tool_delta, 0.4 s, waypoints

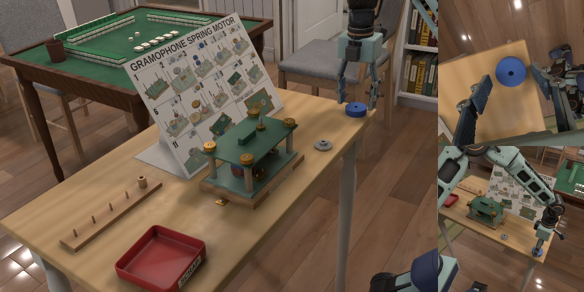R 322 568 1094, 1 100 0, 78 -1 -62, 75. Camera 611, -5 53 85, 100 10 0

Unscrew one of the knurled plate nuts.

R444494448500500539467
